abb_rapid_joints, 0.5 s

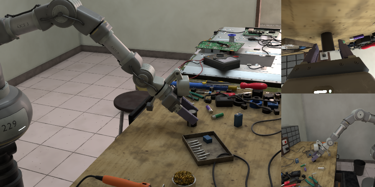R joints -28 66 1 72 2 -7 -2, 705 363 39, 66 36 -66, -47 88 0, 66. Torso joints 116. Camera 1290 -693 637, -56 73 -39, 80 59 -5
MoveAbsJ [-27.8,66.3,0.7,72.4,1.8,-7.4,-2.4], vmax, fine, tool0;
g_MoveTo 66.0;
Set_torso [116.1];

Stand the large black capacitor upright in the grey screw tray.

MoveAbsJ [-27.8,66.4,0.7,72.1,1.8,-7.3,-2.4], vmax, fine, tool0;
g_MoveTo 7.0;
